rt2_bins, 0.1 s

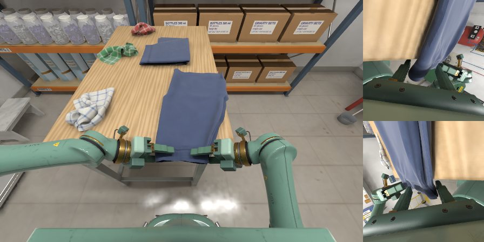R 353 -61 804, 15 81 -57, -10 -56 -82, 60. L 357 57 807, 15 -80 -58, 11 -57 81, 64. Base. Head 0 55. Camera 190 0 1244, 57 0 -82, 0 -100 0

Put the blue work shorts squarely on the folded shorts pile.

0 128 127 128 128 128 128 151 128 130 128 128 128 128 144 128 128 128 128 128
